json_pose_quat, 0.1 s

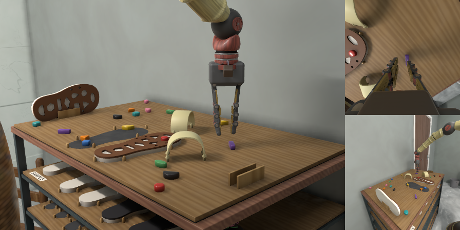R 771 -120 74, 0 1 -100, 67 -74 -1, 27. Base. Camera -96 -752 369, 70 67 -24, 69 -72 -3
{"arm": {"position": [0.771, -0.120, 0.074], "rotation": [0.004, -0.934, -0.358, 0.001], "gripper": 0.027}, "base": [0.000, 0.000, 0.000]}

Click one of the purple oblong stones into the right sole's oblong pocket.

{"arm": {"position": [0.780, -0.134, 0.068], "rotation": [0.001, -0.927, -0.375, -0.002]}}
